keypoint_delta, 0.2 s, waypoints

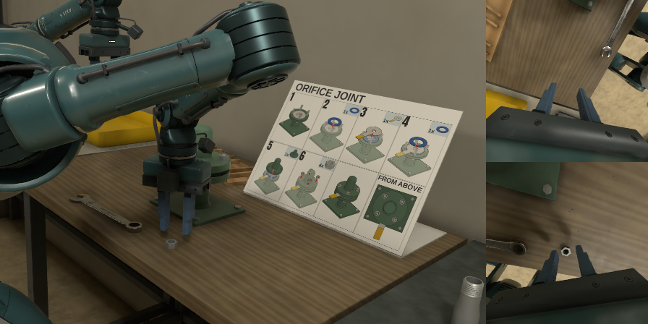R -92 373 854, 2 100 0, 95 -2 -33, 34. L -309 190 1204, 0 100 0, -61 0 -79, 40. Base. Camera 412, 2 28 96, 100 -8 0

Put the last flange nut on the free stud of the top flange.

R498514500499500500498500498 L500500500497500497503500504 B500500500
